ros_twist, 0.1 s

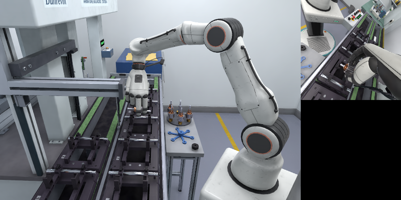R 596 -16 1021, 14 -14 -98, -58 79 -19, 39, tips 21 37 176, 34 96 178, 9 97 177, -13 58 84, -30 58 76. Base. Camera 50 650 1494, 53 -72 -44, -80 -60 1

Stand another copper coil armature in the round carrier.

twist: {linear: {x: -0.026, y: -0.003, z: 0.024}, angular: {x: 0.73, y: -0.45, z: 0.27}}
gripper: {position: 0.024}
thumb: {thumb_x: 0.000, thumb_y: 0.000, thumb_z: 0.000}
index: {index_x: 0.000, index_y: 0.000, index_z: 0.000}
middle: {middle_x: 0.000, middle_y: 0.000, middle_z: 0.000}
ring: {ring_x: 0.000, ring_y: 0.000, ring_z: 0.000}
little: {little_x: 0.000, little_y: 0.000, little_z: 0.000}
cmd_vel: {linear: {x: 0.000, y: 0.000}, angular: {z: 0.00}}
